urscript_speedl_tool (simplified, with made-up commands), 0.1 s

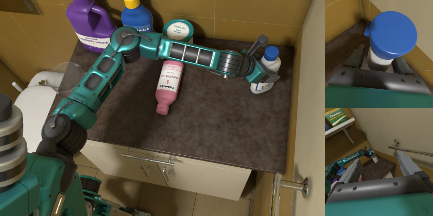R -70 663 8, 70 7 71, 68 24 -69, 94. L 222 929 575, 64 70 30, 42 0 -91, 70. Camera 1045, -11 89 44, 99 13 0

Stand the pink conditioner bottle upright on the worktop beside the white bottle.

right: speedl(in_tool([0.000, 0.000, 0.000, 0.00, 0.00, 0.00]), a=5)
right: rq_move(0)
left: speedl(in_tool([-0.045, -0.001, -0.101, 0.00, 0.00, 0.00]), a=5)
left: rq_move(0)
